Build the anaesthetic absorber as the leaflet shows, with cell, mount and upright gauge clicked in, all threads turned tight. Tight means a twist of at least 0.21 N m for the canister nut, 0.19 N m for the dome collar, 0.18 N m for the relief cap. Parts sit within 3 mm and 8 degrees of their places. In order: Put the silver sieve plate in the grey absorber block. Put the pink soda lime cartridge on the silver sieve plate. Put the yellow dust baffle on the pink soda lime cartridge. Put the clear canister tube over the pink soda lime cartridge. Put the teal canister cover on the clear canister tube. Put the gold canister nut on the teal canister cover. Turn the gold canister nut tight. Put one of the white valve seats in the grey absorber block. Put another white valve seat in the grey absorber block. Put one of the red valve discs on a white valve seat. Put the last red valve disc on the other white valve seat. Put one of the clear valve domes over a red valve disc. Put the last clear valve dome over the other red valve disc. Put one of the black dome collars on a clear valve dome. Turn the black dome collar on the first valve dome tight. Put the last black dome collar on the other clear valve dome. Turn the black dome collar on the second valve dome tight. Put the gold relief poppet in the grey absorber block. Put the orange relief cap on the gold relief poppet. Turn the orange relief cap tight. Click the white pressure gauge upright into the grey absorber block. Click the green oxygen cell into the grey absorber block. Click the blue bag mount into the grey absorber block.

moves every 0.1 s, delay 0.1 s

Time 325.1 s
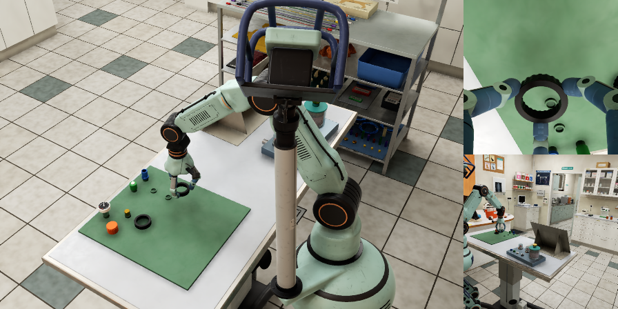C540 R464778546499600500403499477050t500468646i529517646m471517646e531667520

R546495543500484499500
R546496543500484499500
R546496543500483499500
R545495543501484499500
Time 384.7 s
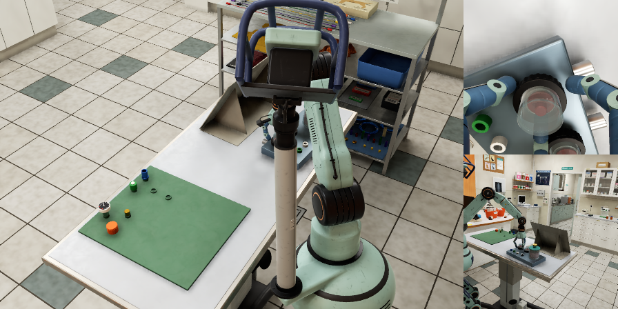C540 R549786619500600500487500599060t500462646i533519647m467519646e563671551

R500500500500445500500
R500500500500444500500
R500500500499444500500
R500500500499445500500
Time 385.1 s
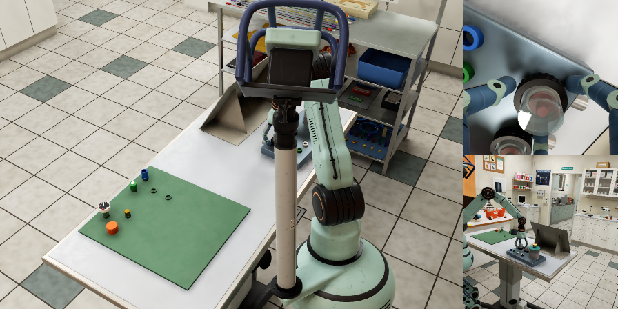C540 R549786619500600500417500556060t500462646i533519647m467519646e563671551

R500500500500444500500
R500500500500444501500
R500500500500444500500
R500500500500444500500
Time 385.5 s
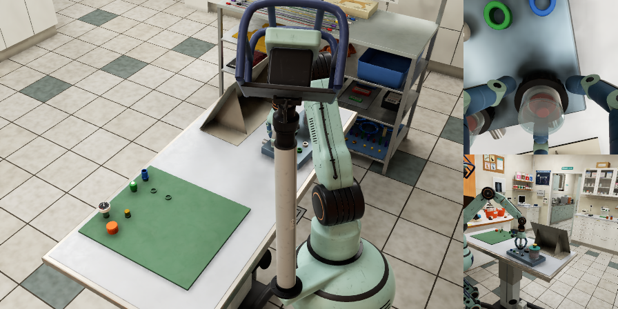C540 R549786619500600500403500477060t500462646i533519647m467519646e563671551

R500500500499444500500
R500500500499444500500
R500500500500444500500
R500500500500448500500
